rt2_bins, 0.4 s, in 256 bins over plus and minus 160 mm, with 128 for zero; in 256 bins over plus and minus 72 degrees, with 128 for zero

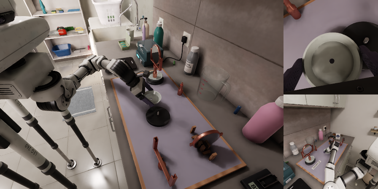R 676 83 81, 66 -3 -75, -3 -100 1, 105. Base. Camera 627 -436 572, 0 74 -67, 100 -1 -1

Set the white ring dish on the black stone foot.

0 130 122 130 128 128 128 32 128 128 128
